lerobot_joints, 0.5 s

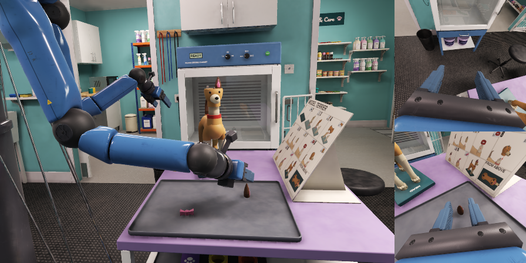R joints 23 10 72 60 -58 93, 621 -264 81, 72 49 -49, 61 -78 11, 38. L joints 13 -5 125 -25 -77 -151, 491 403 238, 53 55 -65, 72 -70 0, 73. Torso joints 775. Base. Camera 286 -963 393, 26 94 -22, 96 -28 -4
{"right_j1.pos": 22.6, "right_j2.pos": 10.4, "right_j3.pos": 71.8, "right_j4.pos": 60.2, "right_j5.pos": -57.6, "right_j6.pos": 92.8, "right_grip.pos": 41, "left_j1.pos": 12.7, "left_j2.pos": -4.8, "left_j3.pos": 125.0, "left_j4.pos": -25.4, "left_j5.pos": -76.8, "left_j6.pos": -151.0, "left_grip.pos": 78, "t1.pos": 775.4, "forward.pos": 0.0, "left.pos": 0.0, "turn_left.pos": 0.0}

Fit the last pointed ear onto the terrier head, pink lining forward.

{"right_j1.pos": 23.4, "right_j2.pos": 18.7, "right_j3.pos": 65.6, "right_j4.pos": 49.8, "right_j5.pos": -72.6, "right_j6.pos": 97.5, "right_grip.pos": 41, "left_j1.pos": 12.7, "left_j2.pos": -4.9, "left_j3.pos": 125.0, "left_j4.pos": -25.4, "left_j5.pos": -76.8, "left_j6.pos": -151.0, "left_grip.pos": 78, "t1.pos": 775.4, "forward.pos": 0.0, "left.pos": 0.1, "turn_left.pos": 0.0}
